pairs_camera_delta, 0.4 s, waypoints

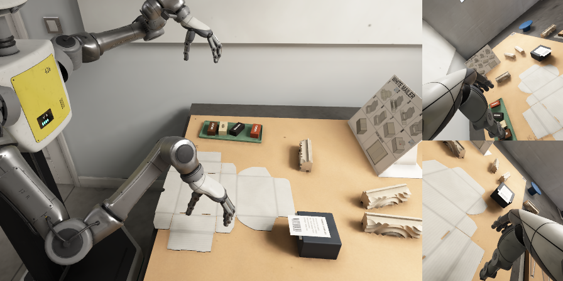R -10 217 893, -16 86 48, 98 18 1, 95, tips 10 -5 134, 25 106 136, 6 107 135, -11 108 131. L -37 -303 1097, 1 82 57, -100 -5 8, 95, tips 10 4 134, 25 -106 136, 6 -107 135, -11 -108 131. Base. Camera 805, -2 -83 -56

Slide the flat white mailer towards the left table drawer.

R: position x=+1 y=+15 z=+10 grip=-31 thumb thumb_x=+3 thumb_y=+16 thumb_z=+0 index index_x=+0 index_y=-16 index_z=-1 middle middle_x=+0 middle_y=-18 middle_z=+0 ring ring_x=+0 ring_y=-17 ring_z=+0 | L: position x=+19 y=+84 z=+42 rotation rx=+1.7 ry=-1.5 rz=+2.1 grip=-31 thumb thumb_x=+3 thumb_y=-16 thumb_z=+0 index index_x=+0 index_y=+17 index_z=+0 middle middle_x=+0 middle_y=+18 middle_z=+0 ring ring_x=+0 ring_y=+17 ring_z=+0 | base forward=+0 left=+0 turn_left=+0.0
